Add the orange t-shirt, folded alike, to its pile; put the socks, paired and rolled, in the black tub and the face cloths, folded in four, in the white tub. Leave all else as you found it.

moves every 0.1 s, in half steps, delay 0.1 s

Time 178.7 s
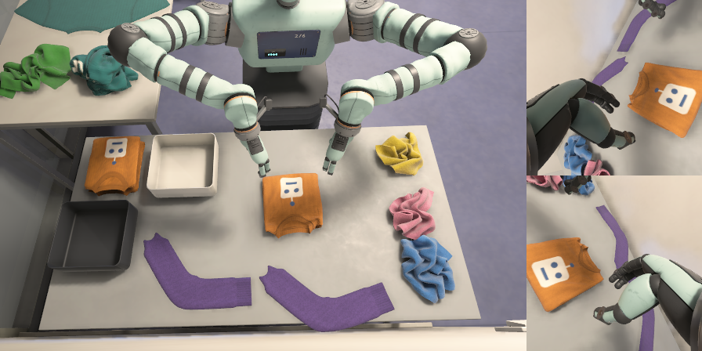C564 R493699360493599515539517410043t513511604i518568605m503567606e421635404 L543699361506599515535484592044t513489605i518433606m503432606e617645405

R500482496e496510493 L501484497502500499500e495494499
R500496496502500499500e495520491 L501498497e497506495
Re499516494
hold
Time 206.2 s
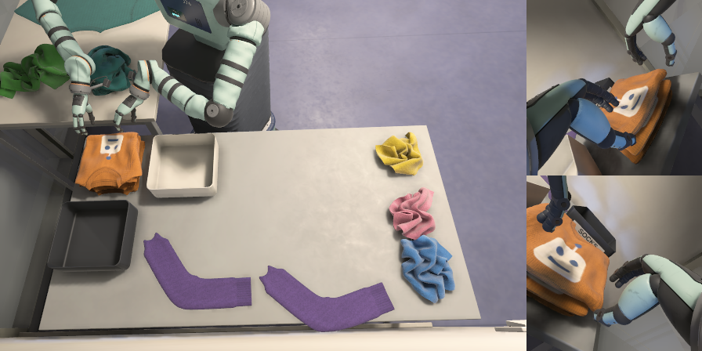C564 R342736415494594466490465407048t512509604i518570606m503569605e312676512 L375736417472592474548537580048t513491605i518430605m503430605e462707407

hold
R501482497507500500500e499470487 L509482492504502495500
R501468495513500499500 L516468484507504492500
R503462494515500498500 L520464482508506491500
R503464494515498498500 L518464483508506491500
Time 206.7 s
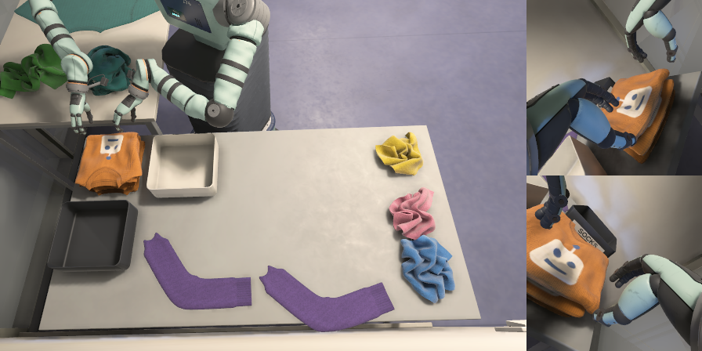C564 R342732414495596472490471405048t512509604i518570606m503569605e312668509 L377732415475594478551532580048t513491605i518430605m503430605e464703404

R500464493515498498500 L518464483510504490500
R500464496515500498500 L518466483510504490500
R501464495515500498500 L517466481508506491500e513466479
R501464495513498499500 L518464483508506491500e511462480
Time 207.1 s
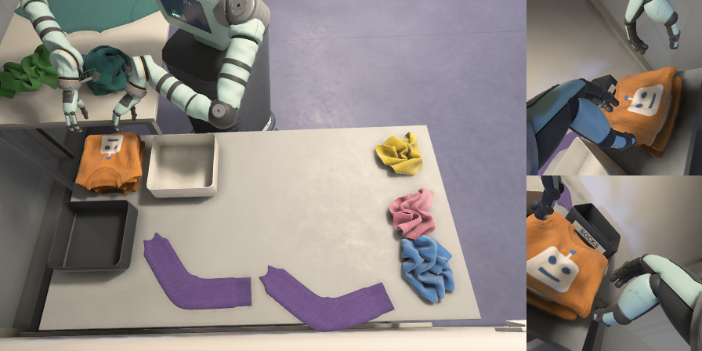C564 R341725413496598481491481402048t512509604i518570606m503569605e313660506 L380726412481597485556523580048t513491605i518430605m503430605e467700401

R501464495513498499500 L518464483510506490500
R501466495515500498500 L518464483510504490500
R500466493515500498500 L518466483507504489500
R501466495515498498500 L515466482507506489500
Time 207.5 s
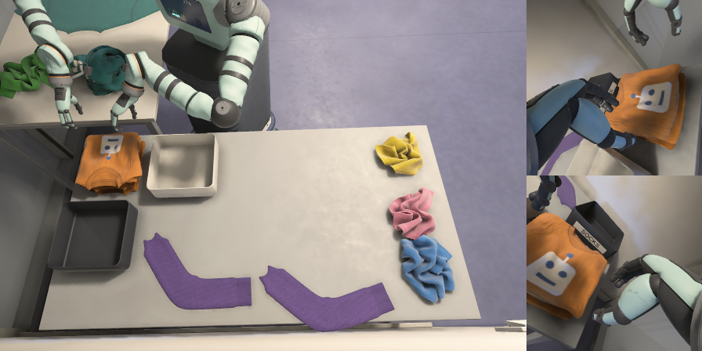C564 R341718412498600493491493401048t512509604i518570606m503569605e316650502 L384718407490599493561512578048t513491605i518430605m503430605e470690396

R501464495515498498500 L515466482510506490500
R501464495515500498500 L516464484510506490500
R501466495513500499500e513476479 L518464483508504491500
R500466496513498499500e511478480 L518466483508504491500
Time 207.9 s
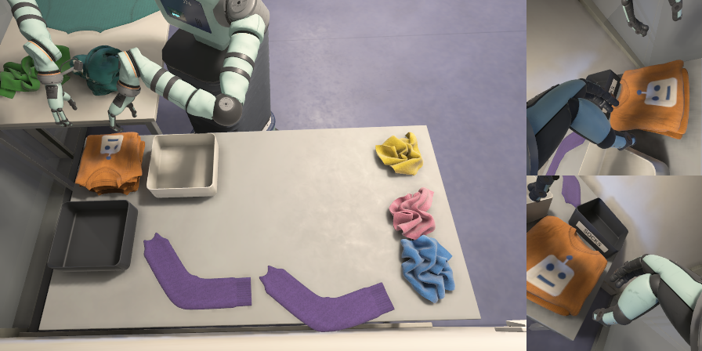C564 R341711410500600505492505400048t512509604i518570606m503569605e319644498 L388711403498600501565501576048t513491605i518430605m503430605e472684394

R501464495515498498500e514482480 L518466483507506489500e507486496
R501464495515500498500 L516464484507506489500e506472494
R501466495515500498500 L516468484510504490500
R501468495513498499500 L516466484508504491500
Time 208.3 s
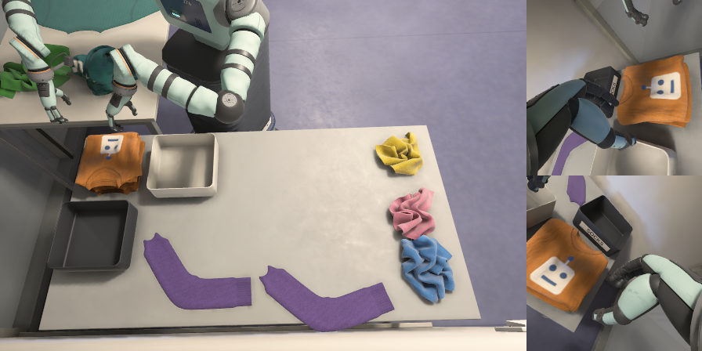C564 R341704409501599516493516402048t512509604i518570606m503569605e322640494 L391704400506600507568491573048t513491605i518430605m503430605e474677392

R501480497 L511478491
R501492502502500499500 L504490500502502499500
R502496503
L501498502
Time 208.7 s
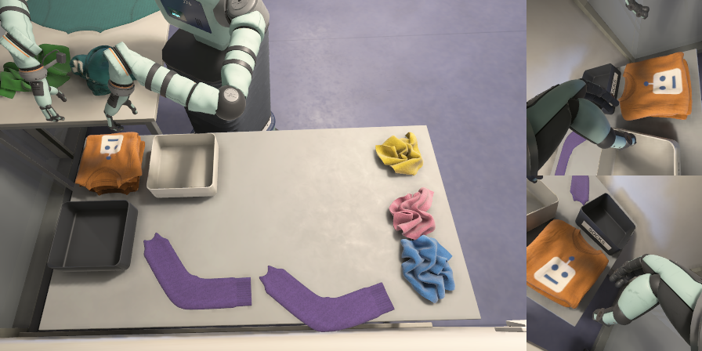C564 R341700409502598521494521402048t512509604i518570606m503569605e322640493 L393700398509599510569486571048t513491605i518430605m503430605e475675392

hold
hold
L501516486497488499500
L501534469496476500500
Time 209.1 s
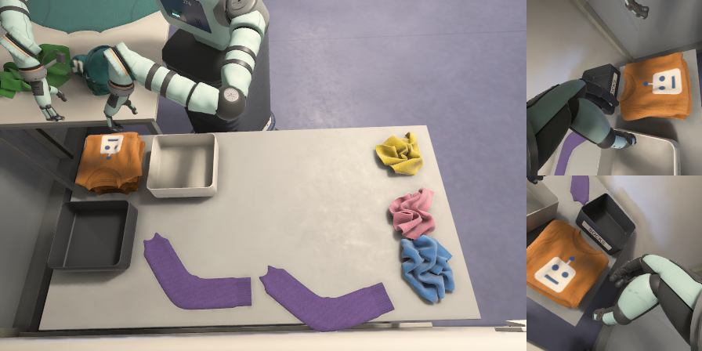C564 R341700409502598521494521402048t512509604i518570606m503569605e322640493 L393702396509599510566487574048t513491605i518430605m503430605e475675392

L500540463495472503500
L499540466495474503500
L501538469495474503500
L502536471495474503500
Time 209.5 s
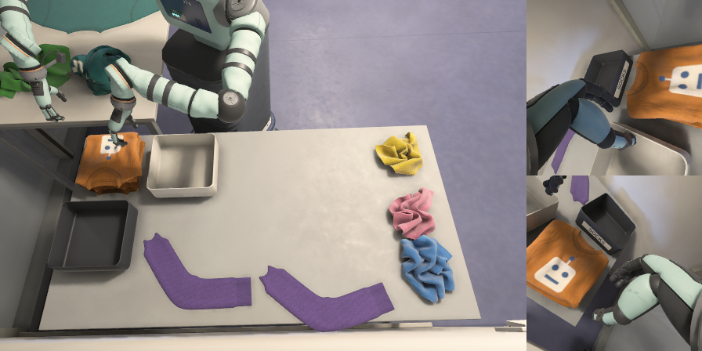C564 R341700409502598521494521402048t512509604i518570606m503569605e322640493 L392711388506600508550490586048t513491605i518430605m503430605e474680392

L500536472494474501500
L499536475494474501500
L500534479493472504500
L501534481493472504500
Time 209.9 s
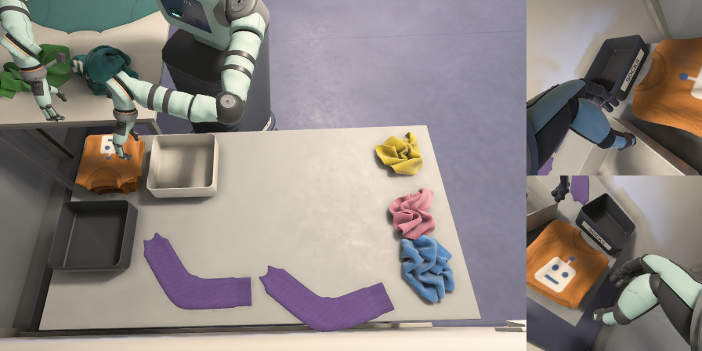C564 R341700409502598521494521402048t512509604i518570606m503569605e322640493 L392720382503600505531494595048t513491605i518430605m503430605e473683394

L501532486494474501500
L501532490494474501500
L501532495495474503500
L502532496495476503500
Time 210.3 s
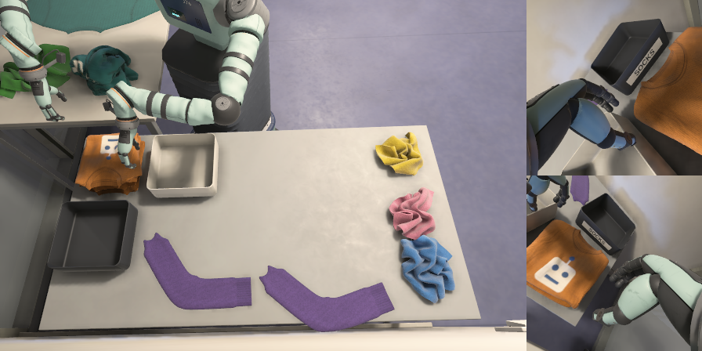C564 R341700409502598521494521402048t512509604i518570606m503569605e322640493 L392728379501600501511499599048t513491605i518430605m503430605e469687395

L502530499497486502500
L501532502
L504532502
L504532502500500500500
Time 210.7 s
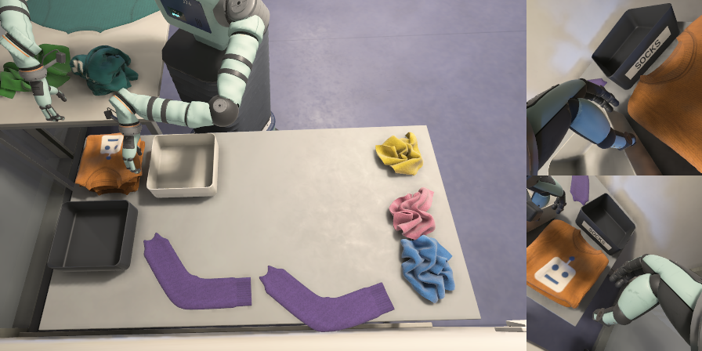C564 R341700409502598521494521402048t512509604i518570606m503569605e322640493 L392735379500600500505500600048t513491605i518430605m503430605e468690397

L501530502
L501528502
L501522502
L501518502
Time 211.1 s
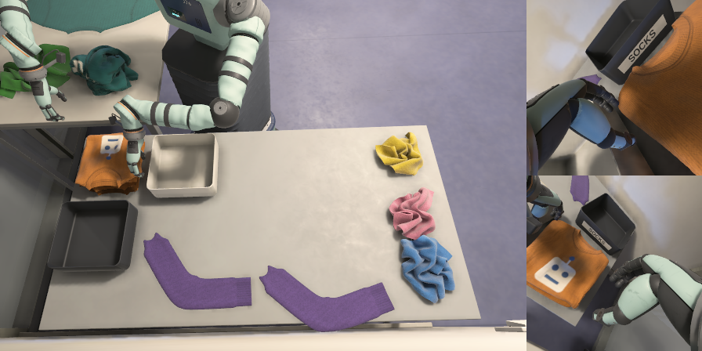C564 R341700409502598521494521402048t512509604i518570606m503569605e322640493 L392742379500600500505500600048t513491605i518430605m503430605e468694398

L501512502499500505500
L499510503499500510500
L497508502500500512500
L493506500501500513500
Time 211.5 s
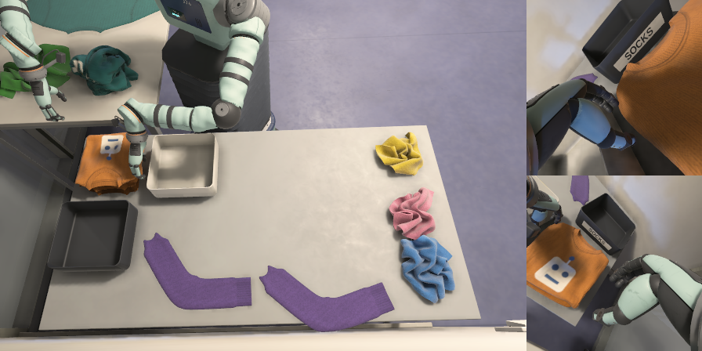C564 R341700409502598521494521402048t512509604i518570606m503569605e322640493 L391746379494600500505501600048t513491605i518430605m503430605e470697399

L491504501501500513500
L492502502500500512500
L494500501498500513500
L494500501498500513500
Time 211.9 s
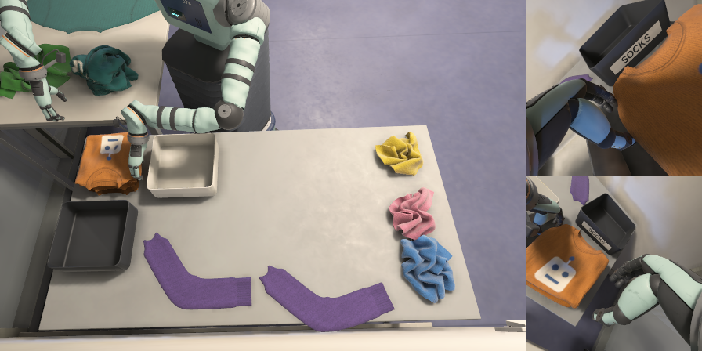C564 R341700409502598521494521402048t512509604i518570606m503569605e322640493 L388747379485599500505501600048t513491605i518430605m503430605e471698399

L494500501500500512500
L494500501500500512500
L494500501500500512500
L495500503500500512500
